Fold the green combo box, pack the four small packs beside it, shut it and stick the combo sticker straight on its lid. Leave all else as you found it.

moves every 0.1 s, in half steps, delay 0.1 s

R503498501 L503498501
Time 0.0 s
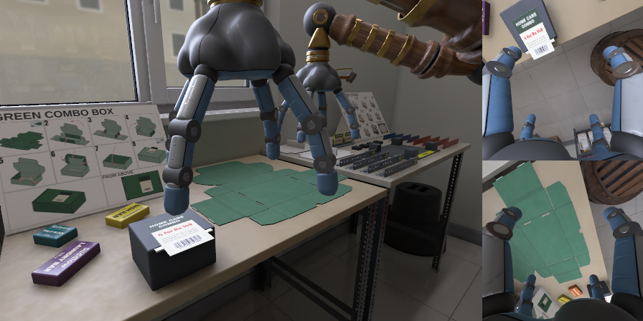C515 R551526435500600500449500414195t500390679i609500679m500609679r391500679e649484412 L499522330500600500550500586196t500610679i610500679m500390679r390500679e596486313

B502504495
B507513483
B515526466
B522538451
B527546440
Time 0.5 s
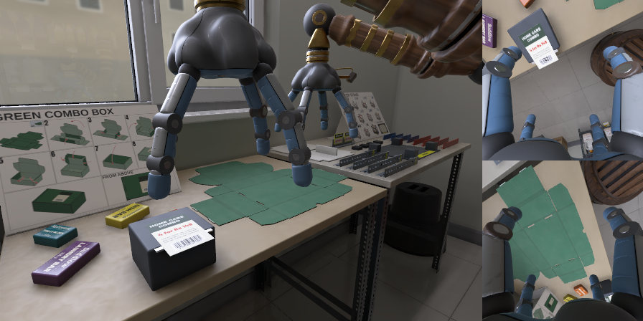C515 R551526439500600500443500418195t500390679i609500679m500609679r391500679e647484410 L492521338499600500557500582196t500610679i610500679m500390679r390500679e589486314

B529550435
B530551434
R506498499 B528547437
B524540445
B518531457
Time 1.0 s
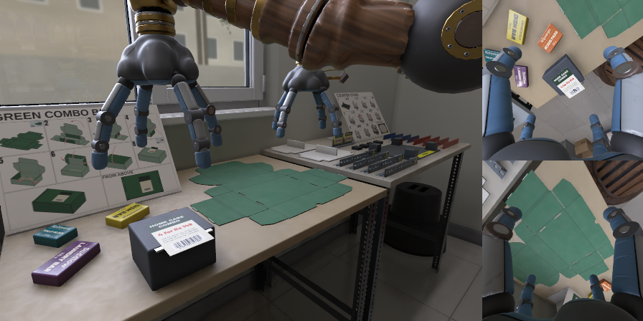C515 R547527450501600500425501433195t500390679i609500679m500609679r391500679e635484400 L465522367501600500575500567196t500610679i610500679m500390679r390500679e556486321

B511520473
hold
hold
hold
hold
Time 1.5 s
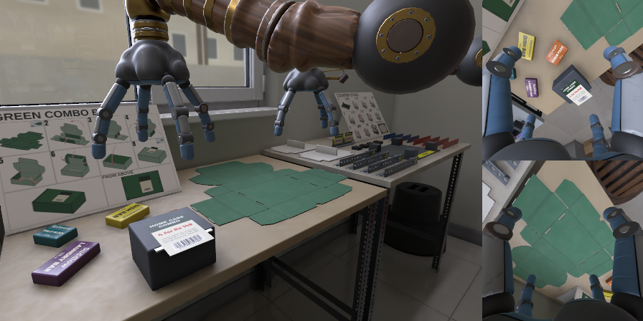C515 R549526454500600500421500439195t500390679i609500679m500609679r391500679e631484397 L461522376500600500579500562196t500610679i610500679m500390679r390500679e545486325

hold
hold
hold
hold
hold
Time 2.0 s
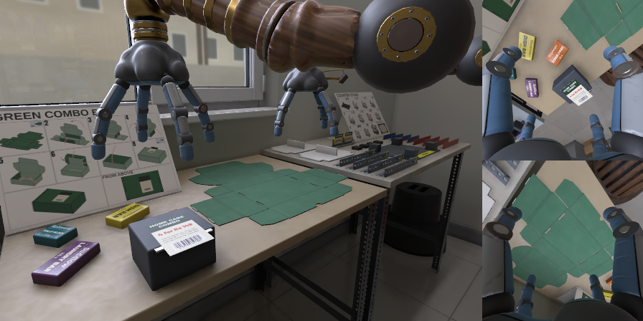C515 R548527454500600500421500438195t500390679i609500679m500609679r391500679e631484397 L460522376500600500579500562196t500610679i610500679m500390679r390500679e545486325

hold
hold
R500498500
R498498501500502500500
R496498500499504503500
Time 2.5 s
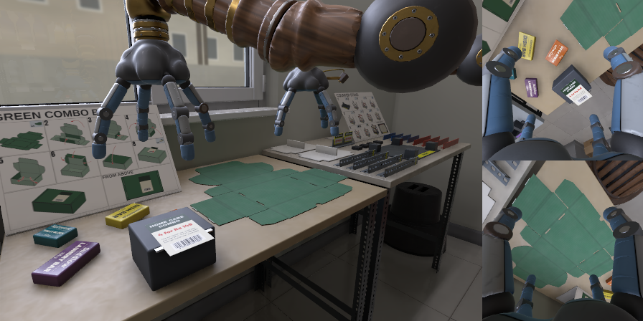C515 R548526454500600500421500439195t500390679i609500679m500609679r391500679e631484397 L461522376500600500579500562196t500610679i610500679m500390679r390500679e545486325

R493496499499504503500
R491494500499504503500
R488494498500506504500e497498512
R484494498498510505500e498498516
R483494501496510506500e496496515
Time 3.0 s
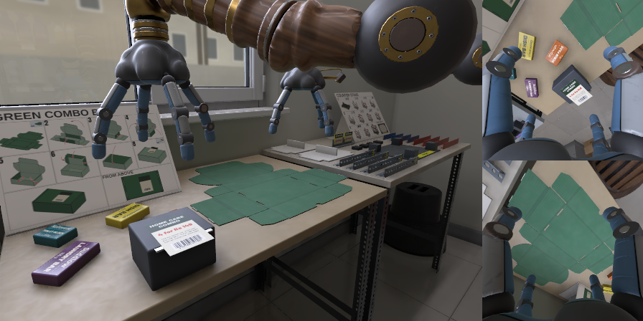C515 R545525454498600499418498443195t500390679i609500679m500609679r391500679e630484398 L461522376500600500579500562196t500610679i610500679m500390679r390500679e545486325

R480492500497510508500e493494514
R480492500497512508500e494496516
R478490501497514508500e493494518
R477490501496516506500e493494520
R477490501494518507500e492492523
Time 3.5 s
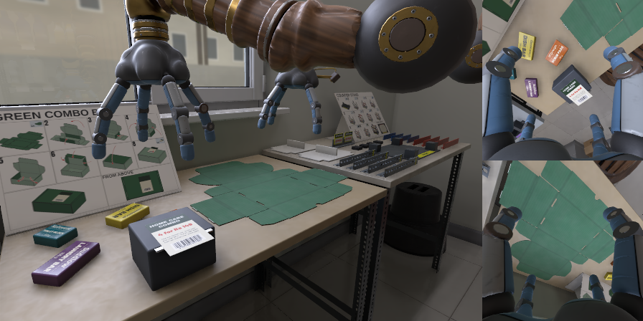C515 R538524454491600497412491453195t500390679i609500679m500609679r391500679e629483402 L461522376500600500579500562196t500610679i610500679m500390679r390500679e545486325

R477490501495518509500e495494524
R475488502495518509500e496494526
R475488502492520508500e495492528
R476488504492520508500e496490532
R476488504492520508500e499490533
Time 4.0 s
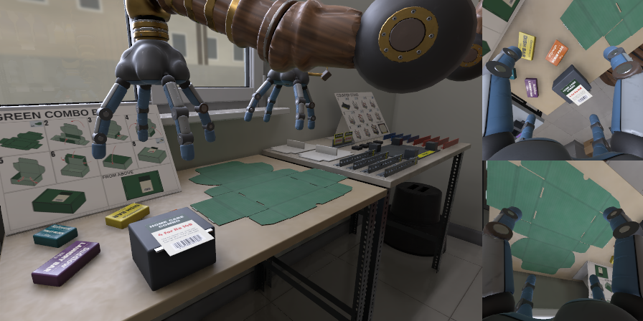C515 R530521455484599494406483471195t500390679i609500679m500609679r391500679e628481408 L461522376500600500579500562196t500610679i610500679m500390679r390500679e545486325

R473484503492520508500e498490536
R467480504495518509500e498486540
R464478502497516508500e497484543
R461472501500514509500e496482547
R460470498501508508500e495480550
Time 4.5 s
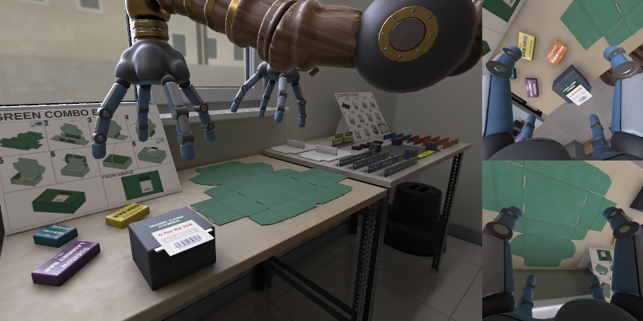C515 R520516456477597493404476489195t500390679i609500679m500609679r391500679e628478418 L461522376500600500579500562196t500610679i610500679m500390679r390500679e545486325

R458468499504504509500e494476551
R457468497508500508500e494474551
R460470493510496509500e494472553
R463476490510496509500e497470554
R472482490509496507500e499470553
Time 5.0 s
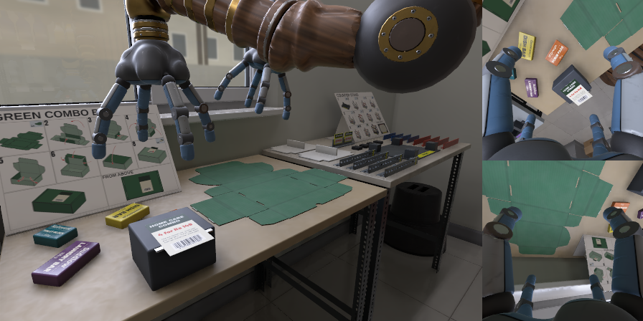C515 R508509455470595500405470488195t500390679i609500679m500609679r391500679e627472431 L461522376500600500579500562196t500610679i610500679m500390679r390500679e545486325

R481490491511496504500e501468552
R488498492510496502500e503468553
R496506495507496501500e507468551
R506512498506498499500e511466550
R515516504506500499500e516464552
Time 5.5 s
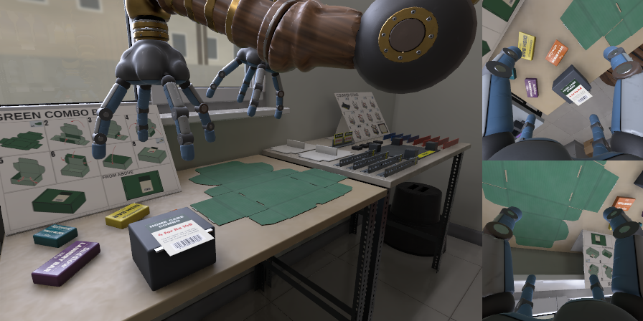C515 R504508454468594508406470483195t500390679i609500679m500609679r391500679e628464445 L461522376500600500579500562196t500610679i610500679m500390679r390500679e545486325

R524518511504502498500e520464552
R535518520504504498500e526462554
R544516527501508497500e533458556
R554516533498512496500e539456555
R562516538498514496500e542454552
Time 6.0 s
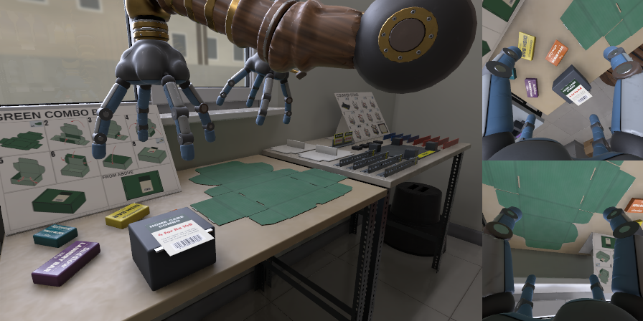C515 R512514459470595513405472487195t500390679i609500679m500609679r391500679e636454459 L461522376500600500579500562196t500610679i610500679m500390679r390500679e545486325

R569516540498516494500e547456547
R573516538496516495500e547458543
R574516536496518495500e547460538
R575516533495518493500e545462533
R574516531495516493500e543462529
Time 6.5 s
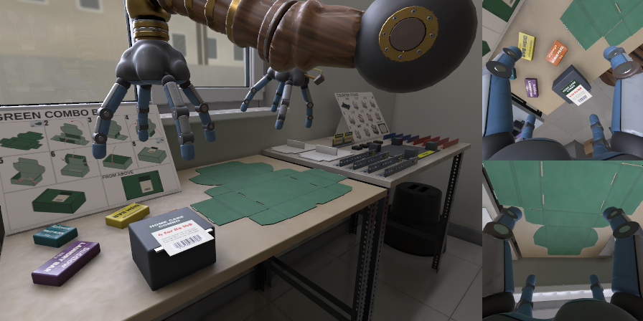C515 R531519469476596516403475503195t500390679i609500679m500609679r391500679e650443471 L461522376500600500579500562196t500610679i610500679m500390679r390500679e545486325

R572516526495516493500e542464526
R570516522495516493500e537468521
R567514519497514493500e534472518
R562512517497514493500e531474515
R556512513496512495500e527476512
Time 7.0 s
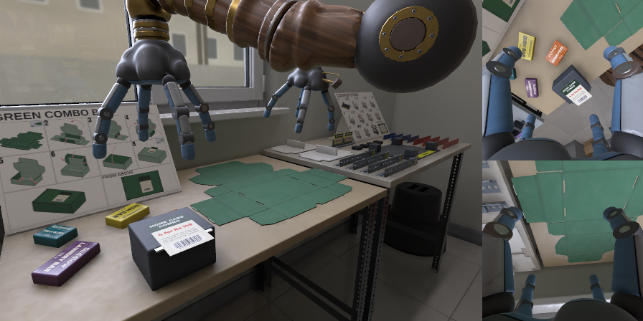C515 R551524476483597515404481518195t500390679i609500679m500609679r391500679e663434477 L461522376500600500579500562196t500610679i610500679m500390679r390500679e545486325

R550510511496510495500e524478509
R545508509498510494500e518482507
R537508504498508496500e513488505
R529506503498506496500e509490505
R520502502e504492505
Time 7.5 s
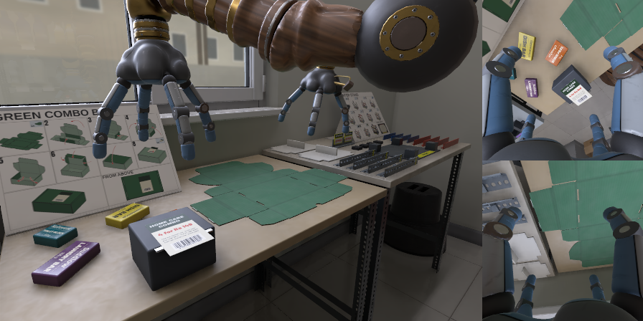C515 R563527479488598514405485528195t500390679i609500679m500609679r391500679e671429479 L461522376500600500579500562196t500610679i610500679m500390679r390500679e545486325

R509500500499502498500
hold
R501498497
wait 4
R500498496
hold
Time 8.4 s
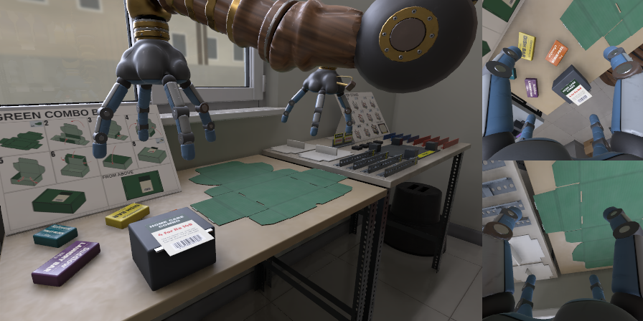C515 R565527479490599514405486529195t500390679i609500679m500609679r391500679e672428480 L461522376500600500579500562196t500610679i610500679m500390679r390500679e545486325

hold
hold
hold
L502500499501504502500
L504502500501510502500
L510506502502516504500
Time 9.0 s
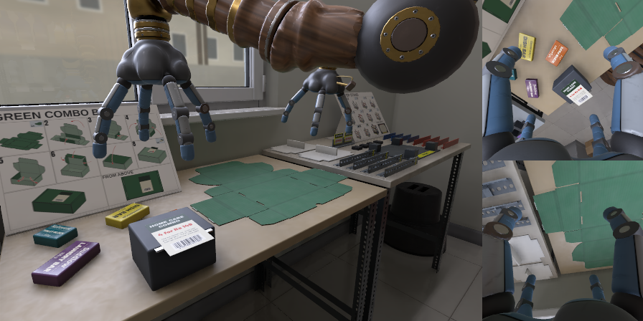C515 R565527479490599514405486529195t500390679i609500679m500609679r391500679e672428480 L461522376499600500580500560196t500610679i610500679m500390679r390500679e546486325

L512508503502522506500
L516510506502528506500
L517512508503532507500
L521514508504538509500
L524514511505544511500
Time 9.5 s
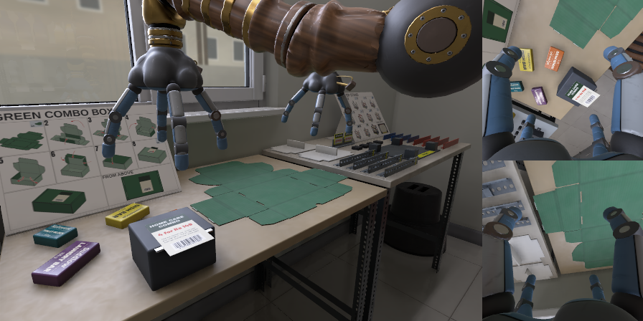C515 R565527479490599514405486529195t500390679i609500679m500609679r391500679e672428480 L465525378494600503593504538196t500610679i610500679m500390679r390500679e550487320

L530512513505548511500
L532512514504552514500
L538514516504554514500
L542514517504556514500
L544510516505560515500
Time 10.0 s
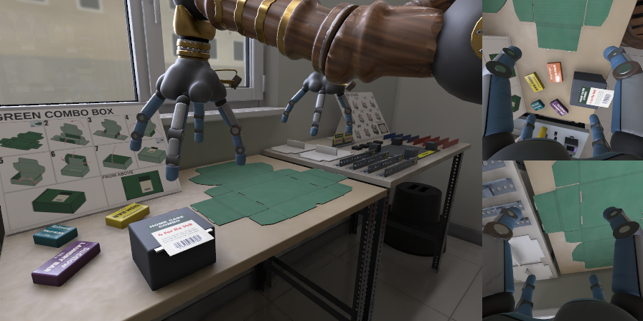C515 R565527479490599514405486529195t500390679i609500679m500609679r391500679e672428480 L473529383486598511598515490196t500610679i610500679m500390679r390500679e558489311

L547508517503560518500
L549506518503560518500
L554504518503560518500
L555502516503560518500
L555498516503558518500
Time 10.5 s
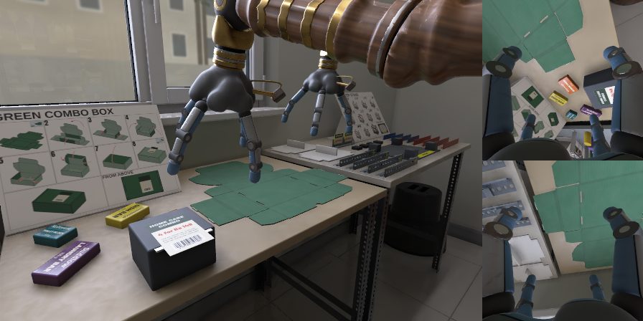C515 R565527479490599514405486529195t500390679i609500679m500609679r391500679e672428480 L487530389479595524573531439196t500610679i610500679m500390679r390500679e567488297

L554496514505556517500e527492458
L555496511505552517500e528490459
L552494510505548517500e524490459
L551492508503546518500e518490462
L546490506503542516500e515490465
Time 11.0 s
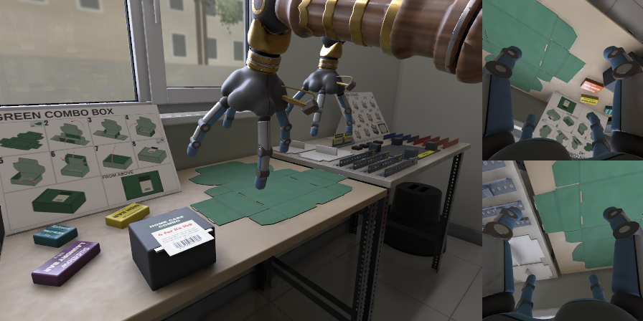C515 R565527479490599514405486529195t500390679i609500679m500609679r391500679e672428480 L501529394479590538528543414196t500610679i610500679m500390679r390500679e575486284

L542490506504536514500e513490468
L539492505505532511500e512492473
L533494501505526511500e511492476
L524492500504520509500e507494482
L520494500503516507500e503496488
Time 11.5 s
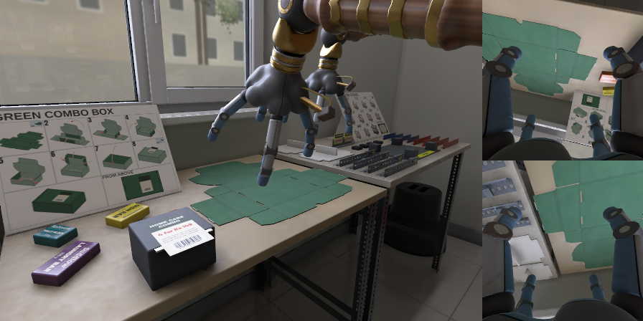C515 R565527479490599514405486529195t500390679i609500679m500609679r391500679e672428480 L512527395480586547494547412196t500610679i610500679m500390679r390500679e579483275

L513496499502510504500e502498495
L508498499501504502500
L504498498
hold
hold
hold
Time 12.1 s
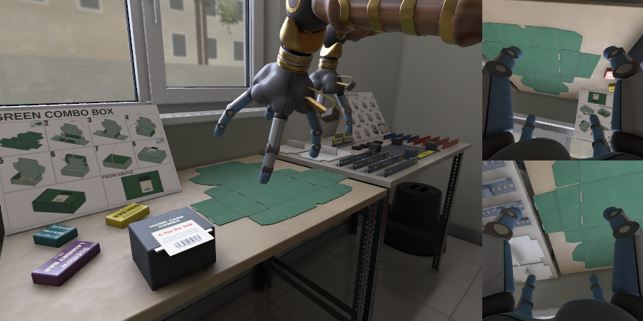C515 R565527479490599514405486529195t500390679i609500679m500609679r391500679e672428480 L514526396481585549487547413196t500610679i610500679m500390679r390500679e580482272

hold
hold
L500498496
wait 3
Lt500496502i498500501m500502501r502500501
Lt500467511i486499506m500514506r514499506
Lt500428511i460497512m499540512r541498512
Lt500399495i437496510m499563510r563497510
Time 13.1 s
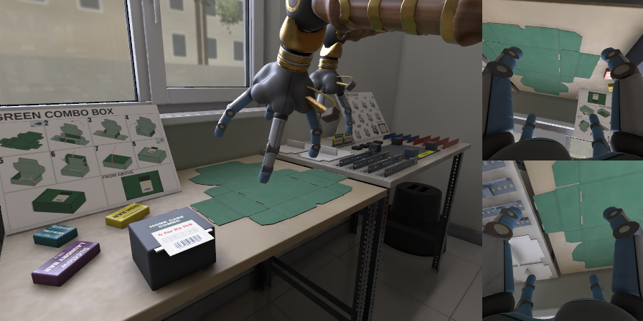C515 R565527479490599514405486529195t500390679i609500679m500609679r391500679e672428480 L514526396481585549488547413186t500599683i606500681m500394681r394500681e580482272

Lt500398469i440496505m499560505r559497505
Lt500436470i464497500m500536500r536498500
hold
Lt500494496i495500499m500505499
Lt500505504i493502493m500510493r507501493
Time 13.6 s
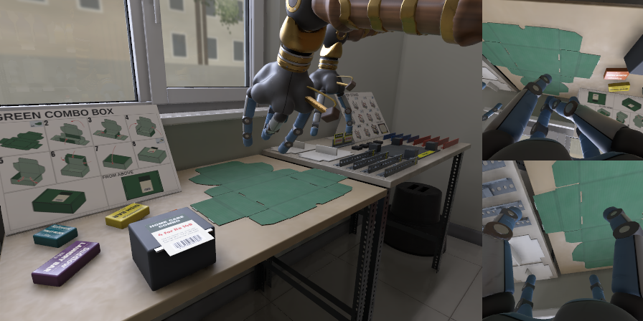C515 R565527479490599514405486529195t500390679i609500679m500609679r391500679e672428480 L514526396481585549488547413000t500474662i539495691m499461691r461496691e580482272

Lt500510507i489504476m501510475r510502477
Lt500522514i496504454m501507454r503503453
Lt500518512i506503453m501495455r498503453
Lt500518512i509502472m500501462r491502472
Lt500511505m500495483
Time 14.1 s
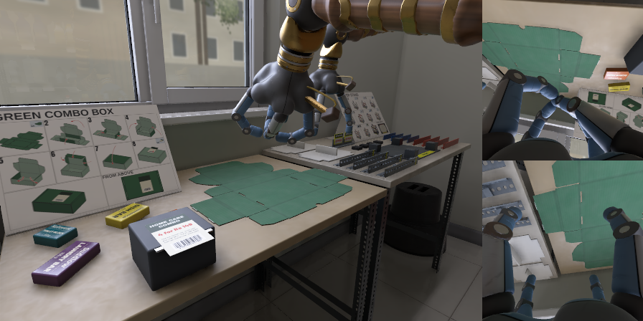C515 R565527479490599514405486529195t500390679i609500679m500609679r391500679e672428480 L514526396481585549488547413000t500490673i526499645m500471650r474499645e580482272

Lt500506503i504500496m500496493r494500497
Lt500505503i503500496r497500496
Lr506500502
Lr506500502
Lr506500502
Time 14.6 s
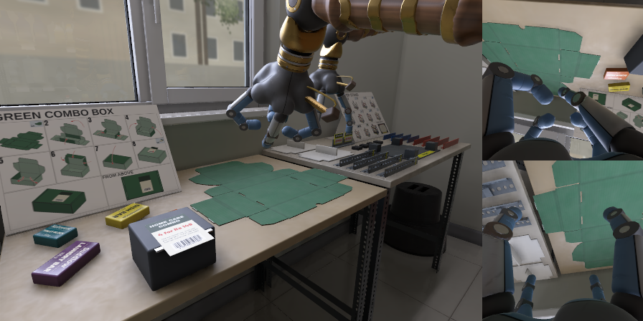C515 R565527479490599514405486529195t500390679i609500679m500609679r391500679e672428480 L514526396481585549488547413015t500500679i534500632m500466632r467500635e580482272

Lr506500502
Lr506500502
Lr506500501
Lr506500501
Lr506500501
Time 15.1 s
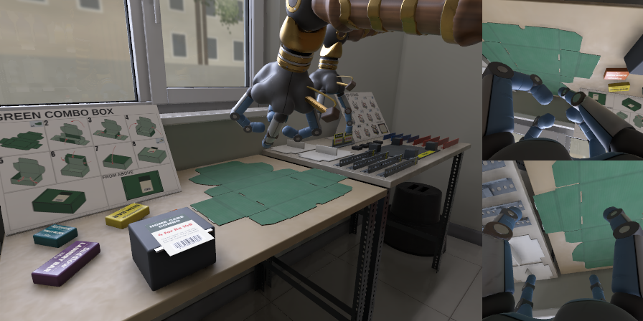C515 R565527479490599514405486529195t500390679i609500679m500609679r391500679e672428480 L514526396481585549488547413015t500500679i535500632m500465632r477500639e580482272

Lr506500501
Lr506500501
Lr506500501
Lr506500501
Lr506500500
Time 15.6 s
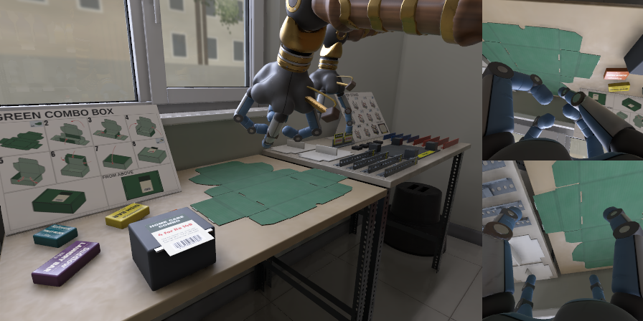C515 R565527479490599514405486529195t500390679i609500679m500609679r391500679e672428480 L514526396481585549488547413015t500500679i535500632m500465632r486500641e580482272

R492504497500504500500t500504500i496500500m500496500r504500500 L504506498502502499500r506500500
R475518493497510499500t500510500i490500500m500490500r510500500 L517522499503500497500r506500500
R460530489495516498500t500511500i489500500m500489500r511500500 L529534501506498493500r506500500
R455536487495520498500t500509500i489500500m500489500r511500500 L532538504508498494500r506500500
R455538487495522498500t500506500i489500500m500489500r511500500 L532540504508500494500r506500499
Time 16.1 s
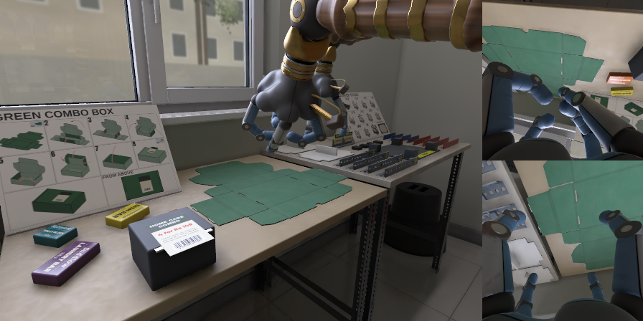C515 R560531478491599512408487536180t500400679i600500679m500600679r400500679e666432478 L518530396483585550489549414015t500500679i535500632m500465632r495500641e581481270

R456536489496520500500t500505500i489500500m500489500r511500500 L534540503506500493500r506500497
R456534489497520499500t500506500i489500500m500489500r511500500e443524483 L534538503506500493500r507500496
R455536487497520499500t500507500i490500500m500490500r510500500e440520482 L534538503508500494500r506500495
R453536488496520500500t500508500i496500500m500496500r504500500 L534538503508500494500r506500495
R456536489496520500500t500508500i497500500m500497500r503500500 L534538503508498492500r506500495
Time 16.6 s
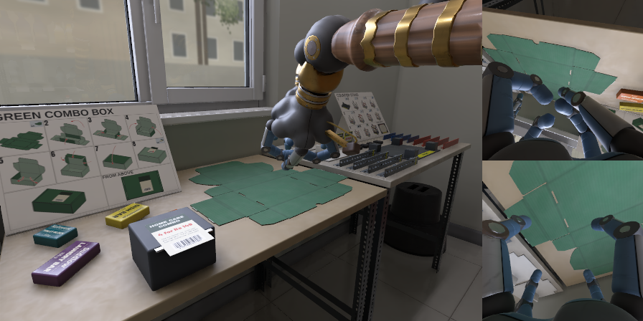C515 R548541475496600508416492554153t500411679i583500679m500583679r417500679e650440473 L527541398488582556492555417016t500500679i535500632m500465632r505500638e584479266

R457534490496520500500t500498500i497500500m500497500r503500500 L532538504508498492500r506500495
R458536488496520500500t500506500i484500499m500484499r516500499 L532538504507500495500r506500494
R458536488496518500500t500502500i499500500m500499500r501500500 L534538503507500495500r506500494
R456536489496518500500t500505500 L534540503508498492500r506500494
R457534490497520499500 L534540503508498492500r506500493
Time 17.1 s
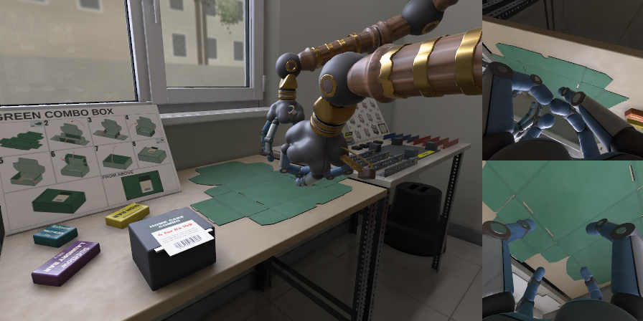C515 R536552472498600503428497569134t500419679i573500679m500573679r427500679e635446466 L536552400492579561497560420016t500500679i535500632m500465632r514500629e585478264

R463536490497518499500e440506472 L534538503507500495500r505500493
R471536493497512499500e450504474 L534536503507500495500r505500493
R483536496498508501500e464508476 L532536504506500493500r505500493
R494538496e475510478 L528536503506500493500r505500493
R499536498 L520530502505500496500r505500494
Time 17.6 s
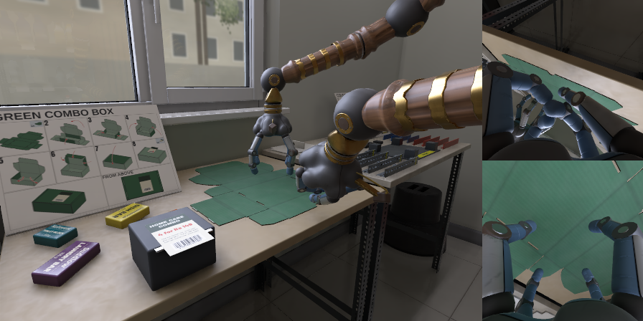C515 R526563470501600500439501579139t500420679i579500679m500579679r421500679e620448458 L545563401496576565502565424016t500500679i535500633m500465632r521500620e585478263

R502534499 L513524501r503500496
R502528499 L506520499
R502522499 L502518499
R504522498 L500518500
R504526498i501501500m500502500 L500516500
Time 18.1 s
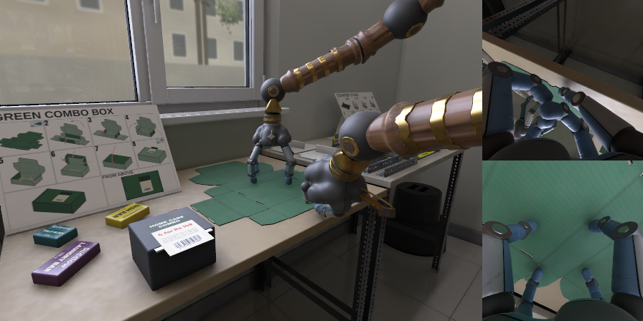C515 R526570470500600500439499579138t500420679i579499679m500578679r420499679e617450454 L548570402497574567503567426016t500500679i535500632m500465632r526500614e584478264

R504528498 L499508503
Ri501502501m500503500r500502501
Rt500500499
Ri502503501m501504500r500503501 L500500500
L499500503
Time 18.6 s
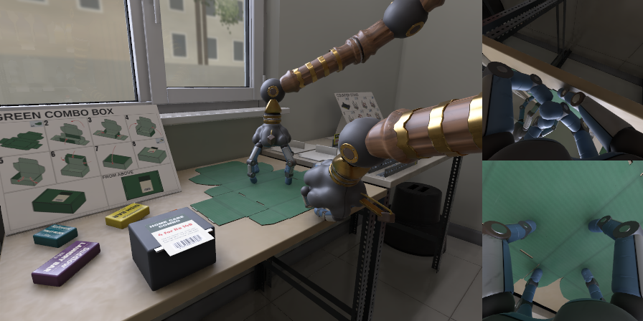C515 R526570471500600501439499579138t500420679i579498678m500578678r420498678e616450454 L548572401497574567503567426014t500498678i535500632m500465632r526500614e583479265

Rt500501500m501505500 L494502511
Ri502504502r500504502 L488502518
Rt500501501 L486502519
Ri502505502m500502501 L489502516
Ri503505502r500505502 L493500509
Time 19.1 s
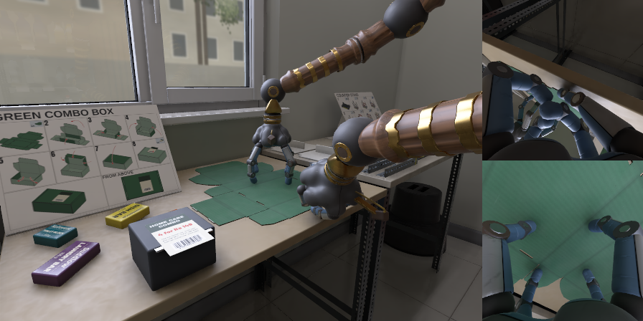C515 R526570470500600501439499579142t500420679i579498678m500581678r420499678e616450454 L546572404497574567503567426013t500498677i535500632m500465632r526500614e582480268

hold
Ri503505502m500500501 L497500503
L495498504
Ri504505502m500499500r501505502 L495496504
Rt500499500i504506501r501506502 L495494504
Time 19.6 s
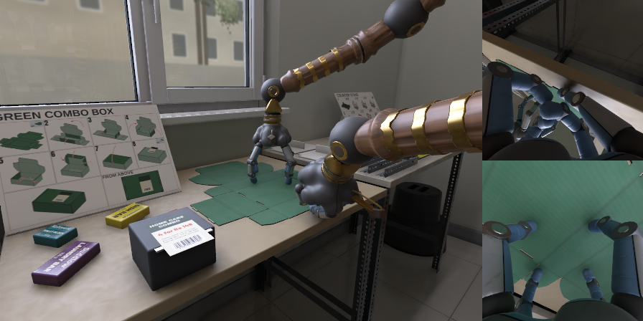C515 R526570470499600501439499579141t500421679i579499679m500582679r420499678e616450454 L546572405498575567503567426014t500499678i535500632m500465632r526500614e581481268

L495492504
Ri504506501m500498500r500506502 L494486507
L492472508
Rm499497500 L488458514
Rr500506502 L483448521
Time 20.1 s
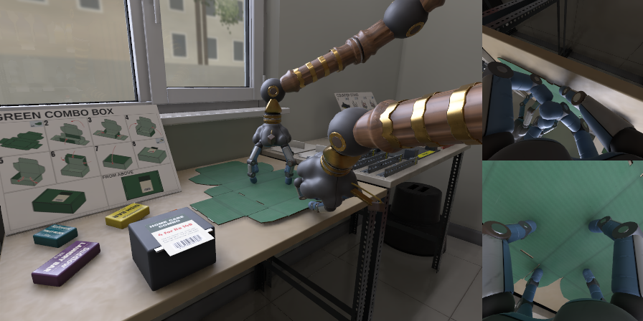C515 R526570470500600500439500579142t500420679i579500679m500581679r420499679e616450454 L545567406498575566503566425019t500504681i535500632m500465632r526500614e582480268

Ri505506501 L479448527
L475452533
L477464532
Rm500498499r500507501 L488482518
hold
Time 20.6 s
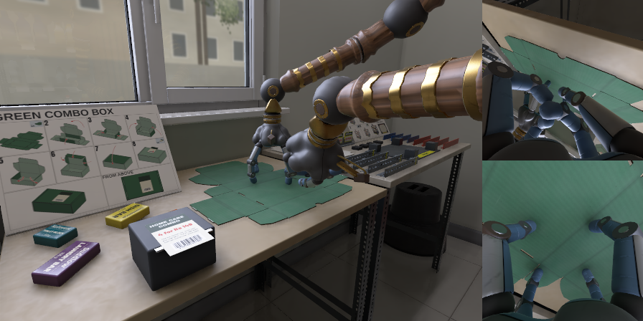C515 R526570470500600500439500579140t500420679i579500679m500580679r421499679e616450454 L539555413497574567503567426016t500501679i535500632m500465632r526500614e580482272

Ri505506501m500499500r499507501 L500500500
Rm500501500
Ri505506501m500502501
hold
Rm500501500r499507501 L501502502
Ri506506501 L500502504
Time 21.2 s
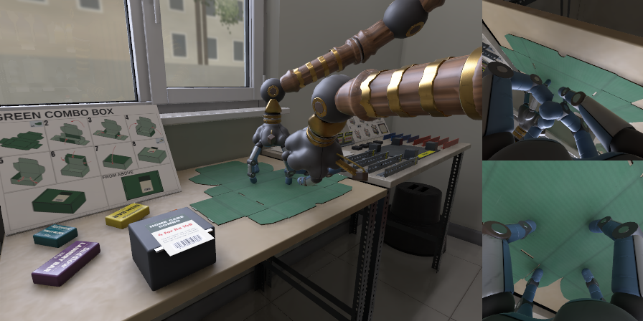C515 R526570470500600500439500579139t500420679i579500679m500579679r421500679e616450454 L539555413497574567503567426016t500501679i535500632m500465632r526500614e580482273

hold
Rm500502500
hold
L502500499
L513498484
Rm501502500 L524498466
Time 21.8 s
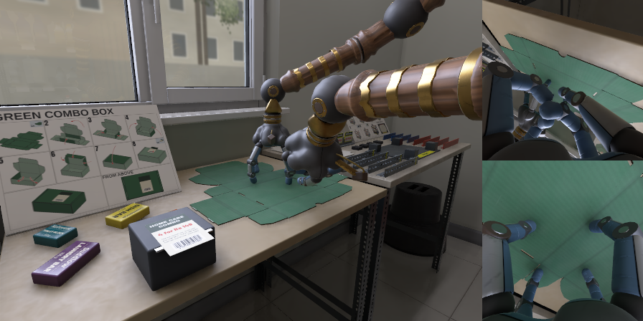C515 R526570470500600500439500579140t500420679i579500679m500579679r421500679e616450454 L539555414497574567503567426016t500501679i535500632m500465632r526500614e580482273

Ri506505501 L531518456
Rr498507502 L532544458
L524560470
Ri507505501 L513562484
Rm499500500r498507501 L506554493
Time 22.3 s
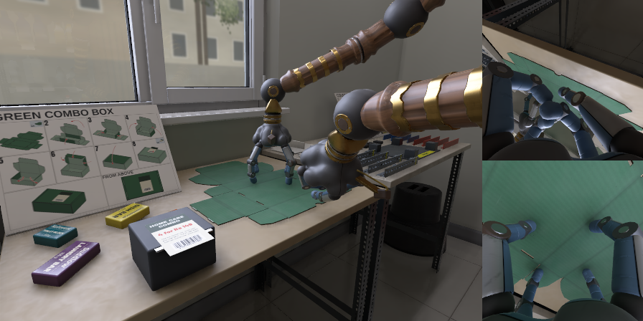C515 R526570470500600500439500579141t500420679i579500679m501581679r421500679e616450454 L547563404497574567503567426016t500500679i535500632m500465632r526500614e584479265

Rm499499500 L502544499
L500526500
hold
Ri507505500 L500504500
Rm500499500
